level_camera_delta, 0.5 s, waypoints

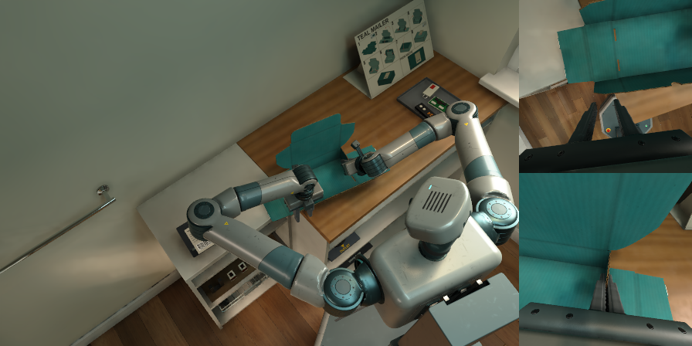R 229 1436 972, -26 76 59, 91 0 41, 2. L 44 1382 705, 0 100 0, 91 0 41, 40. Base. Camera 1455, -7 84 55, 100 9 0

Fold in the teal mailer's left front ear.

R499519501496500498498 L483526544500500500460 B500500500
